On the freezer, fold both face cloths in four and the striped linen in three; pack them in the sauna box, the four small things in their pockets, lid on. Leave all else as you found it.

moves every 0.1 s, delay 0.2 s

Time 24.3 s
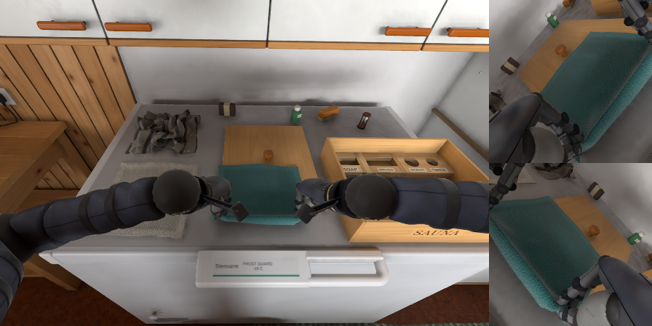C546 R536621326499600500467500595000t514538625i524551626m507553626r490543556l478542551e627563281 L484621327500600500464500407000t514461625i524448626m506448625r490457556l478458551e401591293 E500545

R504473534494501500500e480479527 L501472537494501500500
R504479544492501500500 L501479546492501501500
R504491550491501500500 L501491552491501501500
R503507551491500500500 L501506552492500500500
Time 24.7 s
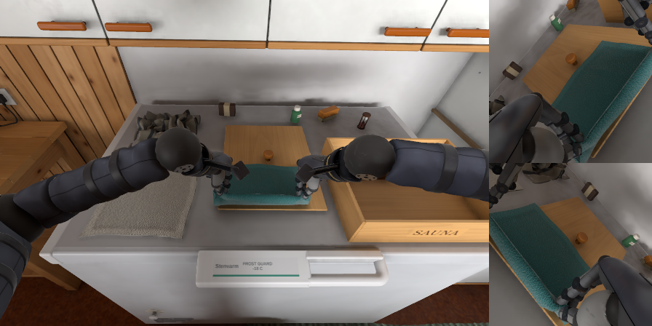C546 R536612336499600494469505595000t514538625i524551626m507553626r490543556l478542551e624557285 L484612338500600494463494407000t514461625i524448626m506448625r490457556l478458551e405585299 E500545

R503518549493500500500 L501518549494500500500
R503526540495500500500 L500526541495500500500
R503529530497500500500m497477486 L500529531497500500500
R503528520e476507518 L500527520
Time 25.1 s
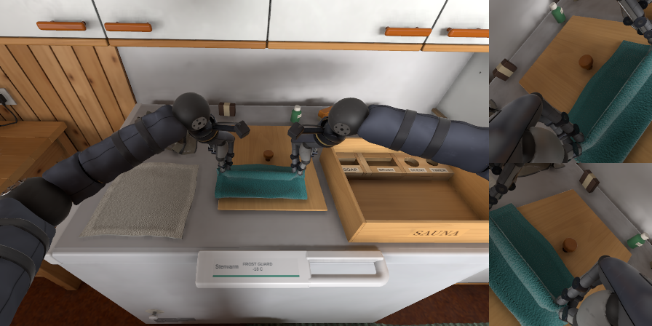C546 R536615359498598481470518594000t514538625i524551626m507553626r490543556l478542551e615557294 L485615361499598481462482409000t514461625i524448626m506449625r490457556l478458551e414582305 E500545

R503523511 L500522512
R503513505t508547472 L500513505
R503505501 L499505501
hold
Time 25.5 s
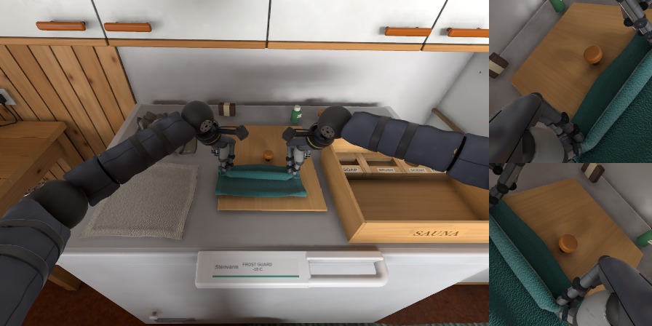C546 R536625366498598479470520593000t514538625i524551626m507553626r490543556l478542551e608562299 L485625369499598479462480410000t514461625i524448626m506449625r490457556l478458551e419585306 E500545

R503502499m497477485 L500502500
hold
hold
hold
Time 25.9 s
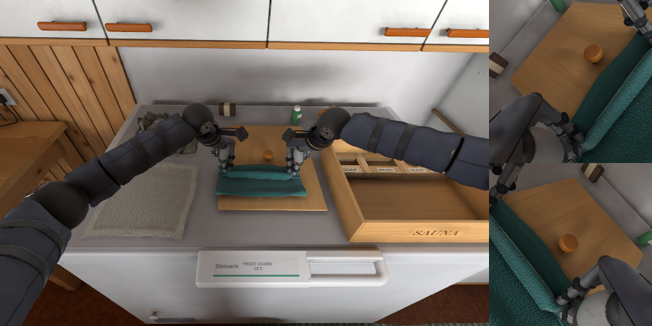C546 R537625367498598479470519593000t514538625i524551626m507553626r490543556l478542551e608563300 L485626369499598479462481409000t514461625i524448626m506449625r490457556l478458551e419585306 E500545

hold
Lt507455473
Rt505534483i495486493m498487491r500499502l500500501 Lt505467483i496513494m499511493r500501502l500501501
Rt502502497i500511501m500510498r500496504l501499504 Lt502499497i500490500m500489499r500502506l501501504
Rt501475500i501526500m500527499r500498508l501498507 Lt500526500i500474500m500476500l501502507
Rt502469500i503526499m500525500r500499505l500499504 Lt500532500i499475499m499471500r500501507l500501504
